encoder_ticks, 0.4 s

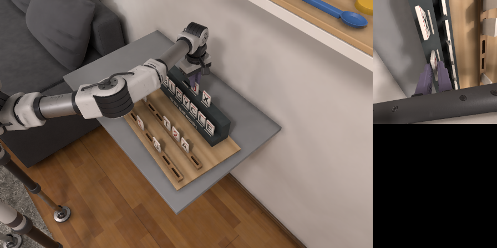R joints 38 101 -99 64 -76 87 -68, 882 -73 165, 0 0 -100, -100 -4 0, 12. Torso joints 595. Base. Camera 422 -733 987, 32 50 -81, 84 -54 0
2482,3201,916,2776,1185,3034,1275,12,595,0,0,2048

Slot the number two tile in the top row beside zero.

2493,3236,939,2780,1207,3069,1272,21,596,0,0,2048
